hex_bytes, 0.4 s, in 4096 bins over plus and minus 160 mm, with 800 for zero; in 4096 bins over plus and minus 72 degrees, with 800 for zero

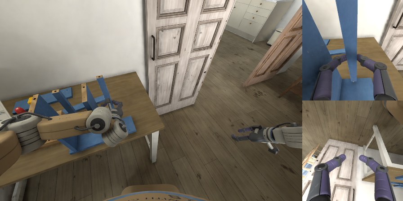R 445 588 293, -18 86 48, -87 9 -49, 34, tips 0 -26 146, 0 25 146. L -207 471 400, -35 34 87, 93 0 37, 18, tips 0 16 145, 0 -19 145. Base. Camera 674, 0 75 66, 100 0 0

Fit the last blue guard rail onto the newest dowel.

800800800800800800BAE8008008008008008007E17F280181280480AFA1800800800800800800800800800
